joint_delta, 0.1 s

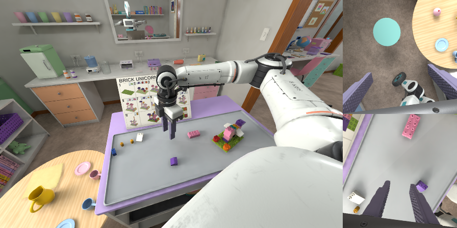R joints 99 56 -99 112 -86 87 -32, 424 -253 126, -1 -1 -100, -100 5 1, 46. L joints -51 69 74 121 -91 114 -111, 255 500 180, 0 0 -100, 84 -55 0, 128. Torso joints 333. Base. Head -37 40. Camera 138 -51 531, 61 -46 -65, -60 -80 0

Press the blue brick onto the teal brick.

R481381502415500476538500 L500500500499501500499500 B500500500 E501500
